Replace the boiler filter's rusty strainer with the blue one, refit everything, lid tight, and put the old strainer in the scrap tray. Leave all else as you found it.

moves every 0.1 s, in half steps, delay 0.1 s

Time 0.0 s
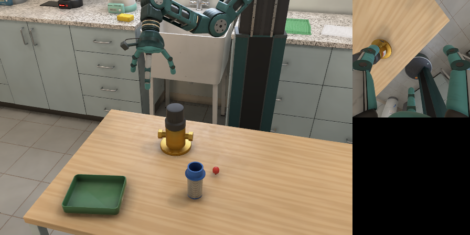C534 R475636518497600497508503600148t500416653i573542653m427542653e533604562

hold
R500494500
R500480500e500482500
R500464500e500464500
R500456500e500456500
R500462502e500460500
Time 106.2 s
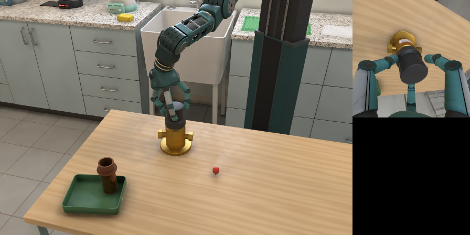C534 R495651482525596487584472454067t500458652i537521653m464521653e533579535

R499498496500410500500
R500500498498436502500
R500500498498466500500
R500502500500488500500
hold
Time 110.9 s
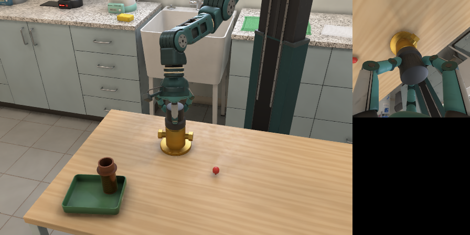C534 R495652481500596527500473596052t500467651i530518652m469518652e533581535

R500496502500500502500t500499500i501500500m499501500
R500498502502492502500t500499500i501501500m499501500
R500500502500474500500t500499499i501501499m499501499
R502500502500450500500t500497500i503502500m496502500
R503500504500422500500t500495501i504502500m496502500
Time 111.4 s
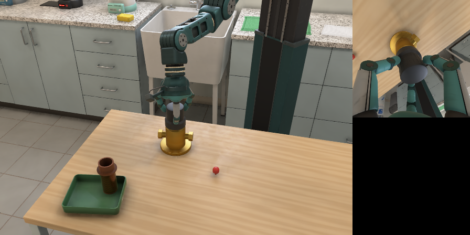C534 R496652481497596527488473595059t500463651i533519652m467519653e533580535

R505498503500400500500t500494501i503502500
R505500503500388500500t500497501
R505500503500386500500
R503500504500388498500
R501500504502386498500
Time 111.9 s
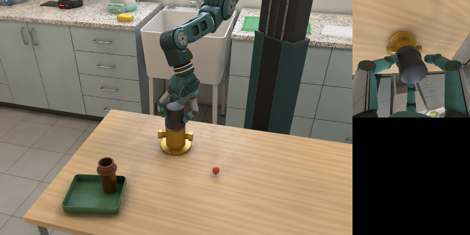C534 R496652482475596513416472546067t500458652i536521652m464521653e533581535

R499500506502388500500
R499498506500388500500
R501500506500386500500
R499498504500386500500
R498498502500386500500
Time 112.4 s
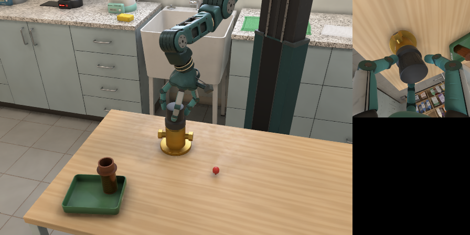C534 R496652483476596485418472450067t500458652i536521652m464521653e533579535

R496498503500388500500
R496500501502388500500
R496500501502386500500
R496500499500386500500
R496502501500386500500
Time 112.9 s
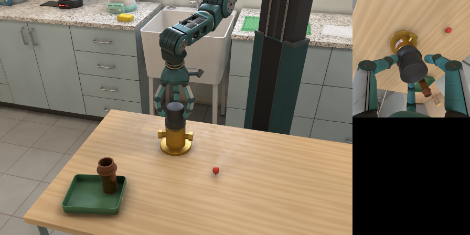C534 R495652483501596472502472404067t500458652i536521652m464521653e533578534

R496500499500386500500
R497498496500386500500
R497500494500386502500
R499500494500386502500
R499500494500388500500
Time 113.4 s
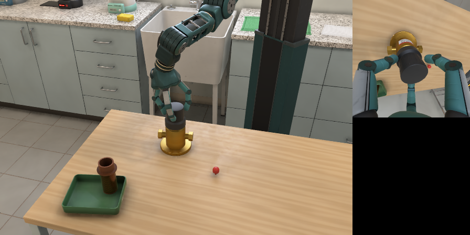C534 R495652482524596487584472454067t500458652i536521652m464521653e533580535

R499500494500392500500
R499500496500410500500
R500500498500434500500
R500500500500466500500
hold
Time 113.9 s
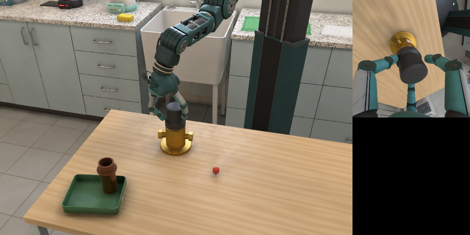C534 R495652482527596508593472525067t500458652i536521652m464521653e533580535

hold
R500502500498502500500t500503500i498499500m503498500
R498502500498506500500t500505500i496498500m505497500
Rt500505500
R500500500500508500500t500505500i496498500m505497500
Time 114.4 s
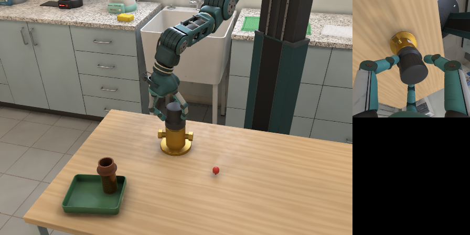C534 R495652482526596508592473528061t500462652i534520652m466519653e534581535

R500500502500516500500t500505500i496498500m500500499
R498500502500524500500t500504500i496498500
R498500502500536500500t500516495i480489493m521488492
R500500502500552500500t500531486i462478478m541476477
R503500504500576500500t500540476i452472462m551471461
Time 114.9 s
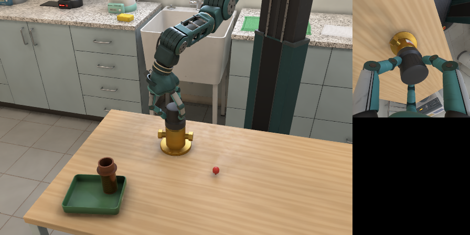C534 R494652482527596503596473511055t500467652i531518652m467519652e533581535

R503500506500598500500t500536480i454474467m547473466
R503500506500608498500t500533482i456475470m545474470
R505498503500610498500t500531484i457476472m544475472
R504498501500610498500i458477472m543476472
R504498501500612498500t500531485i458477473m544475472
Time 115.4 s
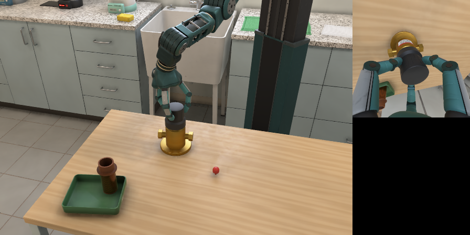C534 R495653483518596479564472428051t500469651i530518652m469518652e533580535

R506498499500612498500
R504498497500610498500
R503498495498610498500t500530485i458477473m543476473
R503498495498610500500i458478473m543476473
R501498494498610498500i458478473m543477473
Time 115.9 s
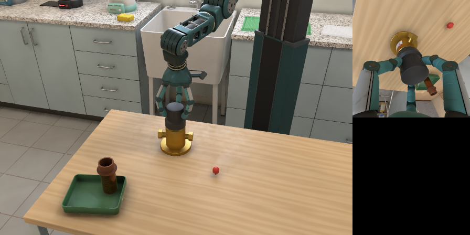C534 R496653483491596474472472408051t500469651i531518652m469518652e533579535

R499498494498610498500i458478473m544476472
R499498492498612500500t500531485i457477472m544476472
R497498493498612500500i457477472m544476472
R495498493496612501500t500531484i457477471m544476471
R495498493496612501500i457478472m544476472
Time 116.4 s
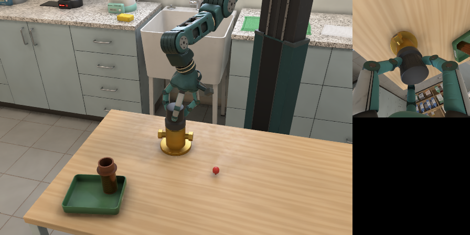C534 R497653482473596494407472475051t500469651i530518652m469518652e533578534

R493498495496612501500i457478472m544477472
R491498496498610500500i456478471m545476471
R491498498498610500500t500532484i456478471m545476471
R489498498498612502500i456478470m545476470
R490498500498612502500i456478470m545476470
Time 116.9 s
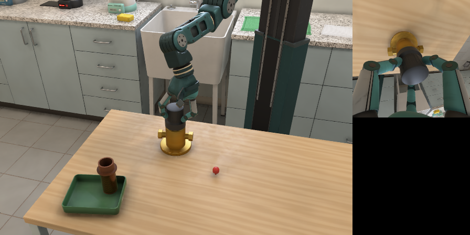C534 R496653481481596519430473566051t500469651i530518652m469518652e533579535

R490498502498608502500i456478471m545476471
R493498503498588502500i456478470m545476470
R494498503500564502500i455478470m545476470
R496498503500536502500i456478471m545477471
R497498505i456478471m545477471
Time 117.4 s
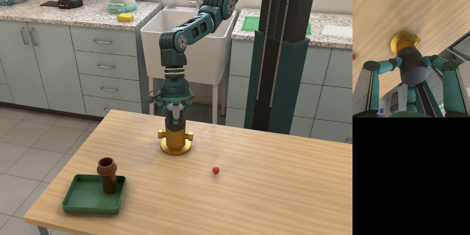C534 R495653481500596527497473596051t500469651i530517652m469518652e533580535

Ri455478471m546477471
Ri456479471m545477471
Rt500525489i464483481m537482481
R499498504500502502500t500509497i486494496m514493496
R499498504500504502500t500499500i500500501m500500501
Rt500499500i501500500m499500500
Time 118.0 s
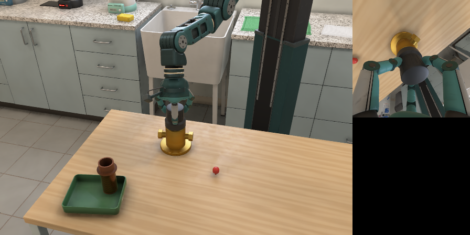C534 R495653481500596527500473596052t500468651i531518652m469518652e533581535

R499498504502492500500t500499500i501501500m499501500
R500500502500472500500t500499499i501501499m499501499
R500500502500450500500t500496500i504502500m496502500
R503500504500422500500t500494500m496502500
R505500503500398500500t500494501
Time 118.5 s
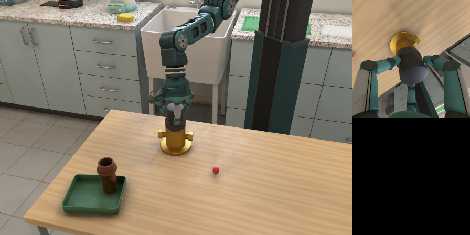C534 R495653481497596527488473596058t500464651i533519652m466519652e533580535

R505500503500388500500m499500500
R505498503500388500500t500499501
R503498504500386500500
R501500504500386500500
R501500504500388500500
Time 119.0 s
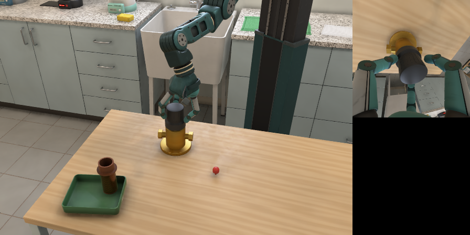C534 R496653482474596510412472537067t500458652i536521652m463521652e533580535

R499500506500388500500
R499498506502388500500
R499498504502388500500
R498498502500386500500
R496500503500386500500
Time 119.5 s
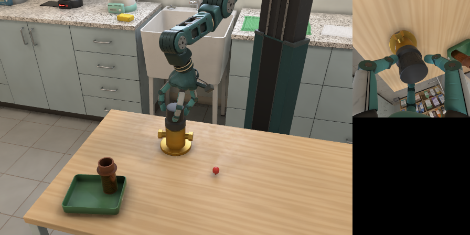C534 R496653482478596483423472442067t500458653i536521652m463521652e533579535

R496500503500388500500
R496500501500386502500
R496500501500386502500
R496500499502386500500
R495500497502388500500
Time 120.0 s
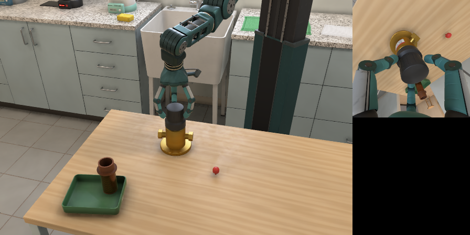C534 R495653483503596472512471405067t500458653i536521652m463521652e533580535

R497500496500386502500
R499500496500386502500
R499500496500386500500
R499500494500388500500
R499502494500392500500
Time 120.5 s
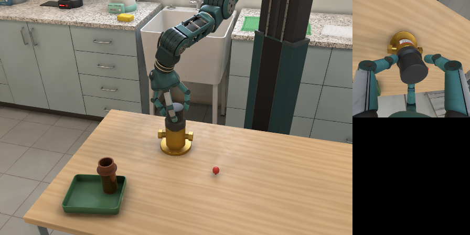C534 R495653482524596486584472454067t500458653i536521652m463521652e533580535

R499500494500412502500
R497500496498436502500
R500500500498464500500
hold
hold
